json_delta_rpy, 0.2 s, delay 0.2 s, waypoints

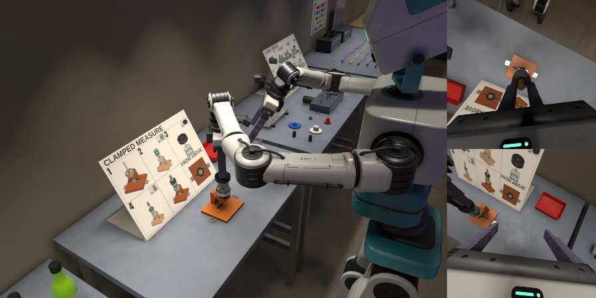R 539 -89 213, 45 14 -88, 30 -95 0, 128. L 548 131 165, 0 0 -100, -46 89 0, 24. Base. Camera 64 990 871, 41 -74 -53, -88 -47 -3

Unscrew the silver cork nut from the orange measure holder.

{"right": {"position": {"x": -0.6, "y": -0.9, "z": -0.3}}, "left": {"position": {"x": -0.1, "y": -0.7, "z": 0.2}, "rotation": {"roll": 0.0, "pitch": 0.0, "yaw": 49.6}, "grip": 0.00}, "base": {"forward": -0.7, "left": 0.0, "turn_left": 0.0}}
